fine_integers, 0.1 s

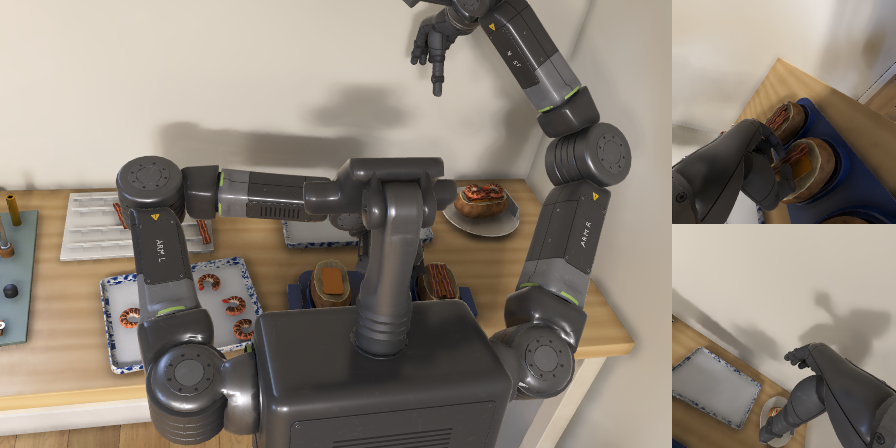R 560 -203 1227, 0 0 -100, 100 0 0, 96, tips 15 -12 123, 21 106 124, 4 106 125, -13 107 122, -28 104 102. L 363 -140 920, 22 -2 -98, 10 99 0, 3, tips 18 -33 107, 18 -58 108, 7 -44 67, -10 -41 59, -22 -40 54. Base. Camera -430 213 1732, 74 -22 -63, -19 -98 11
55984,-20279,122665,-22192,-22196,30,9600,1494,-1205,12306,2111,10564,12424,395,10632,12533,-1254,10668,12163,-2815,10435,10223,36313,-13993,91970,1496,29168,-195,301,1766,-3277,10701,1847,-5787,10821,676,-4370,6712,-1041,-4129,5944,-2190,-4041,5381,0,0,0

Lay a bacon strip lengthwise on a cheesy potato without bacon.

55980,-20279,122664,-22204,-22206,21,9600,1492,-1200,12307,2112,10562,12425,393,10631,12533,-1256,10666,12164,-2816,10434,10224,36333,-13955,91827,1490,29171,-214,12,1767,-3507,10554,1940,-5381,10601,676,-4375,6657,-1058,-4137,5948,-2150,-4035,5385,5,0,-1
